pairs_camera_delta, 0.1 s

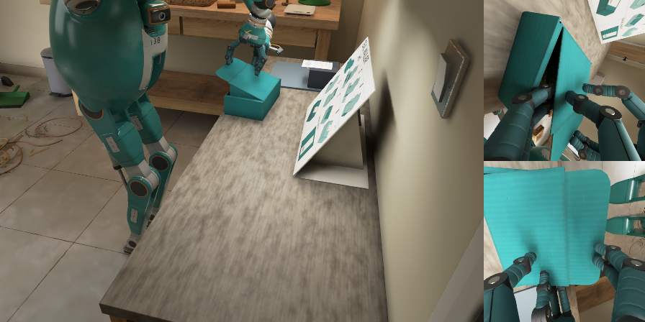R 7 -330 1278, -26 74 62, -90 -41 11, 87, tips 0 -52 146, 12 52 147, -12 52 147. L 53 -325 1333, -19 91 -37, 20 -34 -92, 1, tips 0 9 143, 12 -9 146, -12 -10 145. Base. Camera 1383, 2 -82 -57

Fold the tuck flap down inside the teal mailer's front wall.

R: position x=-3 y=+3 z=+4 rotation rx=-1.2 ry=+2.3 rz=-3.4 grip=+1 thumb thumb_x=+0 thumb_y=+0 thumb_z=+0 index index_x=+0 index_y=+0 index_z=+0 middle middle_x=+0 middle_y=+0 middle_z=+0 | L: position x=+0 y=+0 z=+0 rotation rx=+0.2 ry=+0.2 rz=-0.2 grip=-1 thumb thumb_x=+0 thumb_y=-11 thumb_z=-4 index index_x=+0 index_y=+29 index_z=-19 middle middle_x=+0 middle_y=+11 middle_z=-5 | base forward=+0 left=+0 turn_left=+0.0
